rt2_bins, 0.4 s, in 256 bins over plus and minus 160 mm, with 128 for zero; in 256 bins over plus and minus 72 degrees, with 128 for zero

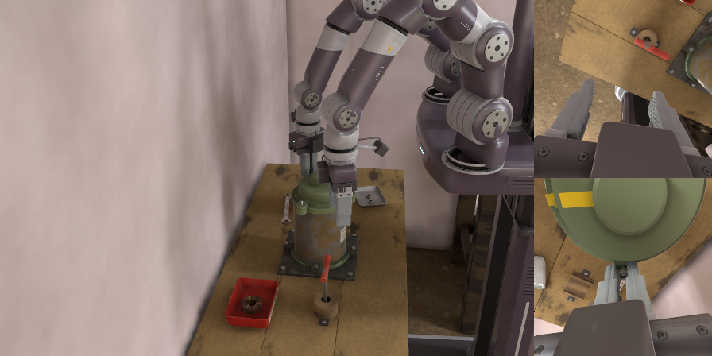R 434 -45 971, 0 -1 -100, 79 61 0, 12. L 349 319 1075, -1 0 -100, 20 -98 0, 66. Base. Camera 355 1351 1728, 12 -87 -48, -99 -11 -5

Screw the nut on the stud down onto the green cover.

0 128 128 128 128 128 49 254 128 128 128 128 128 128 76 128 128 128
